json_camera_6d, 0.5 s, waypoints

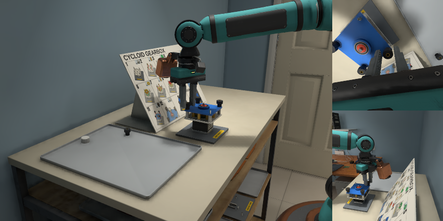R 72 -25 953, 1 95 32, -83 19 -53, 28. Base. Camera 399, 0 -95 -32
{"arm": {"position": [0.072, -0.025, 0.953], "rotation": [0.563, 0.257, -0.785, -0.826, 0.187, -0.531], "gripper": 0.028}, "base": [0.000, 0.000, 0.000]}

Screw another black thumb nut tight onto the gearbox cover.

{"arm": {"position": [0.072, -0.026, 0.953], "rotation": [0.948, -0.109, 0.300, 0.320, 0.305, -0.897], "gripper": 0.028}, "base": [0.000, 0.000, 0.000]}
